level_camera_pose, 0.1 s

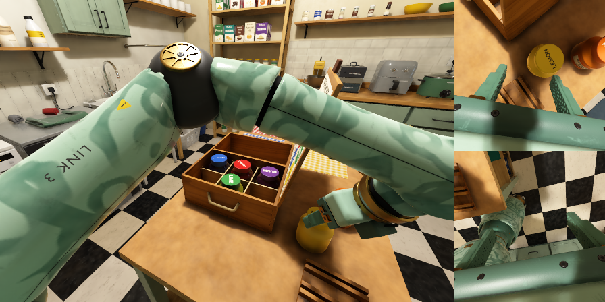R 410 214 -21, -2 100 -5, 91 0 -42, 110. L 203 296 236, -10 89 45, 98 1 21, 68. Base. Head 25 30. Camera 450, 0 50 87, 100 0 0
R602553245498600495591500458110 L551574309490589545598501521068 B500500500 E500500

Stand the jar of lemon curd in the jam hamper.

L555574316485589544595500532074
